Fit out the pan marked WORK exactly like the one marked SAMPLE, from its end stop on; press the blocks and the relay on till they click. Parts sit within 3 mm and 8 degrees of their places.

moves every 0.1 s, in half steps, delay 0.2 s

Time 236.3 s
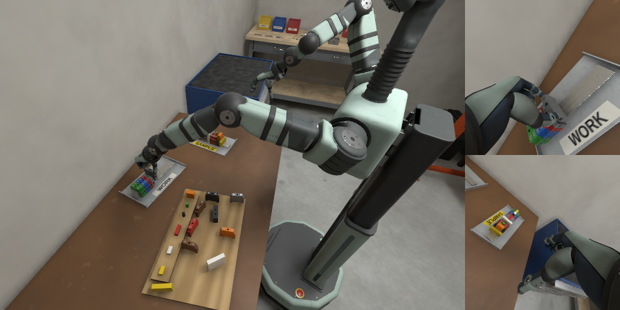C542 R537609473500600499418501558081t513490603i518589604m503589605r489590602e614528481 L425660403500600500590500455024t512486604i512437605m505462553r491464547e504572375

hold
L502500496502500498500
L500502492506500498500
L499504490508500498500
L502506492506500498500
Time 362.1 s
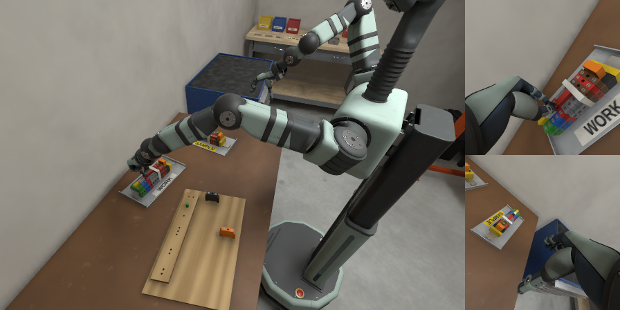C542 R537609473500600499418501558081t513490603i518589604m503589605r489590602e614528481 L422655395497600501589503455001t513471605i513451606m506463557r492466551e503571370

L504502500
L504502500
L504504500
L502506502500500498500
L502508502498500498500
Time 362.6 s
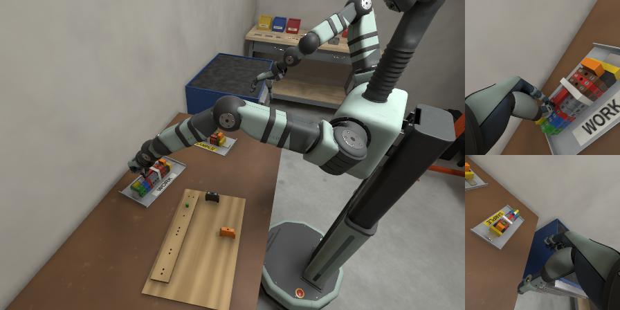C542 R537609473500600499418501558081t513490603i518589604m503589605r489590602e614528481 L422657395497600501589503455001t513471605i513451606m506463557r492466551e503572370

L504508500498500498500
hold
hold
Lt501495499i501504499
Lt500498500i500502500
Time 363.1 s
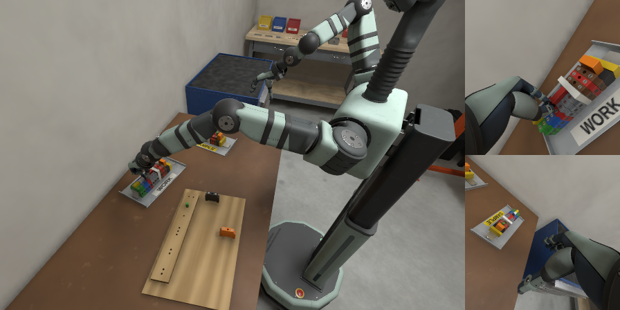C542 R537609473500600499418501558081t513490603i518589604m503589605r489590602e614528481 L422659395499600500589501455001t513471605i513451606m506463557r492466551e503574371

Lt500501500i499500500
Li500500499
Lt500501500i500499500
Lt500501500i500499500
Lt500503500i499497500
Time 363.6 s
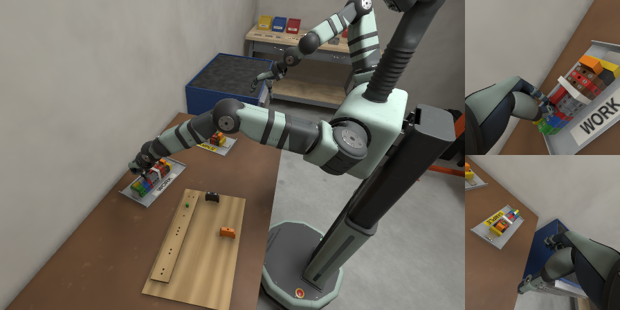C542 R537609473500600499418501558081t513490603i518589604m503589605r489590602e614528481 L422659395499600500589501455003t513472605i513450606m506463557r492466551e503574371

Lt500506500i499494500m500500502r500500501
Lt500507500i500492500r500501503
Lr500501504
L502496502m500500502
hold
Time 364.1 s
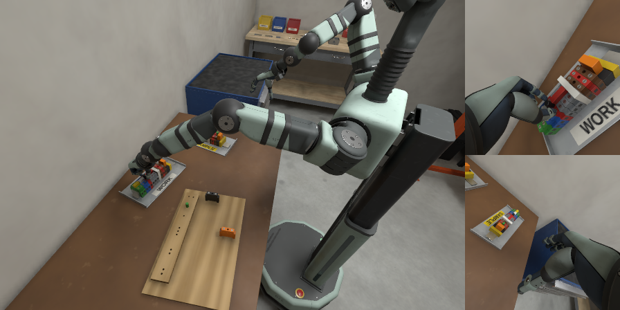C542 R537609473500600499418501558081t513490603i518589604m503589605r489590602e614528481 L422659395499600500589501455011t513477605i513444606m506463558r492466552e503574371

Lm500500502
Lm500500502r500500501
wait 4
L506478498
L510458495
L533450482500494500500
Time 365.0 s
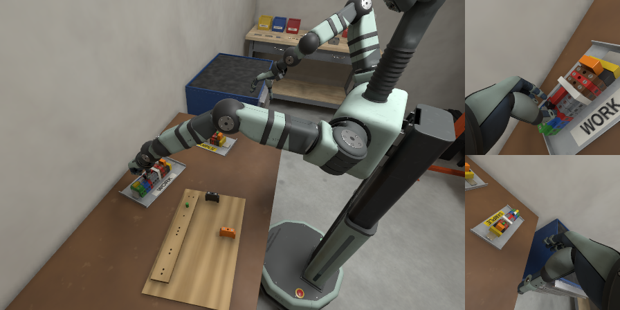C542 R537609473500600499418501558081t513490603i518589604m503589605r489590602e614528481 L422659395499600500589501455015t513480605i513441606m506463562r492467556e503574371

L558456465500488500500
L576468454500486500500
L585484447500484498500
L587500445500484498500
L585512445500484498500
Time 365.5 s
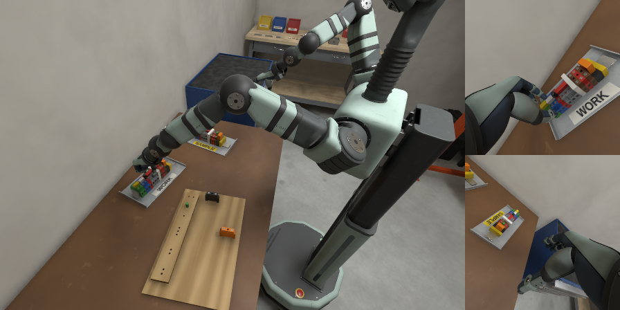C542 R537609473500600499418501558081t513490603i518589604m503589605r489590602e614528481 L432649388499600500592501461015t513480605i513441606m506463562r492467556e508556369

L583524448498484498500
L581532450498486498500
L578538452500486500500
L572540456500486500500
L560534463500490498500
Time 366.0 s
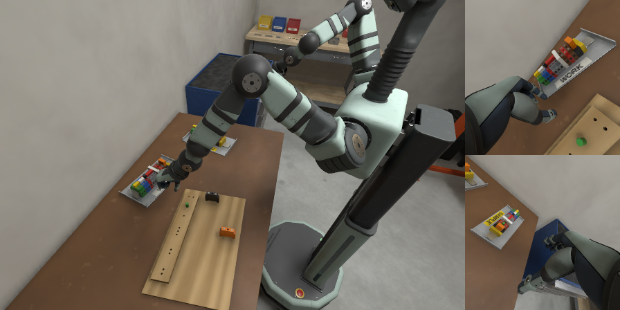C542 R537609473500600499418501558081t513490603i518589604m503589605r489590602e614528481 L455654374500600500597500475015t513480605i513441606m506463562r492467556e514546366

L543522474500492498500
L523510487
hold
hold
hold
